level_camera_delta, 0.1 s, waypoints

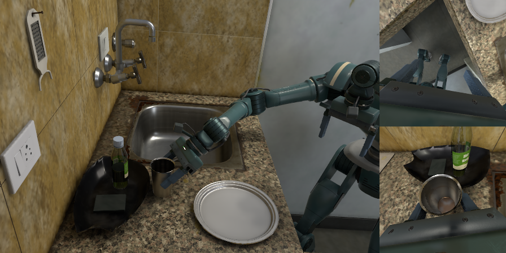R -40 631 746, -72 63 -30, -39 -1 92, 67. L 470 495 774, 0 100 0, -70 0 71, 110. Camera 1554, 4 52 85, 100 -7 0

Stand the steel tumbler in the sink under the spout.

R502496500500500500490 L500499500
